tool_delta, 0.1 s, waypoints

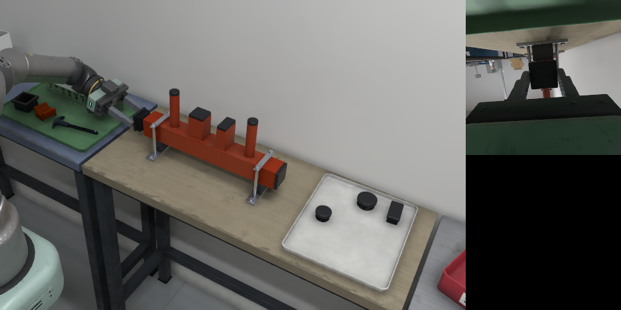R -210 810 1152, 83 30 -47, 49 0 87, 48. Base. Camera 882, 4 63 78, 100 -6 0

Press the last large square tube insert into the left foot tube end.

R500500501501501500489 B500499500
